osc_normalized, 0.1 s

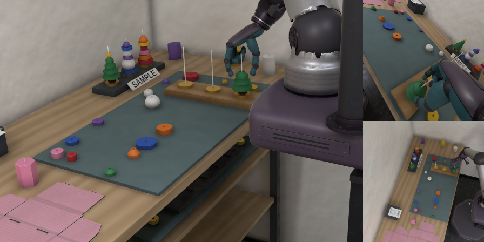R 391 -296 943, -8 15 -98, 87 50 0, 29, tips 15 17 124, 15 77 125, 6 44 74, -10 40 66, -21 39 59. Base. Camera -330 1080 1504, 51 -75 -41, -84 -54 -7

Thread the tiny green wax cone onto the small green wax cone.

[0.002, 0.022, 0.076, 0.000, 0.000, 0.000, 0.40, 0.000, 0.000, 0.000, 0.000, 0.000, 0.000, 0.000, 0.000, 0.000, 0.000, 0.000, 0.000, 0.000, 0.000, 0.000, 0.000, 0.000, 0.000]
